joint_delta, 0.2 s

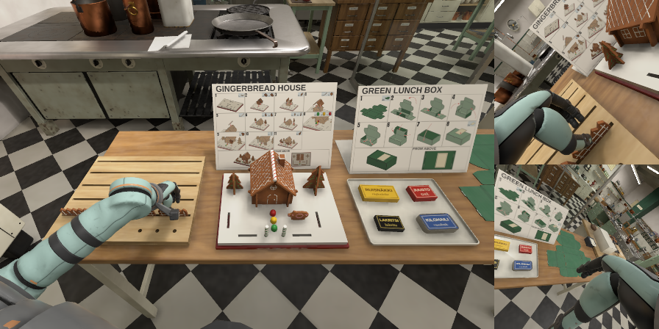R joints 128 107 -105 123 -126 98 -145, 395 -384 1277, -1 0 -100, 91 -42 -1, 81, tips 13 -10 103, 18 89 104, 3 90 105. L joints -10 47 -3 128 45 -86 70, 362 370 939, 6 1 -100, -96 -29 -6, 20, tips 13 -23 104, 18 -56 105, 4 -55 105. Torso joints 353. Base. Camera 84 31 1486, 65 27 -71, 37 -93 -1

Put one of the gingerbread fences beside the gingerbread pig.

Rt500500500 L477506525471488533492501t500500500i500500500m500500500 B500500500
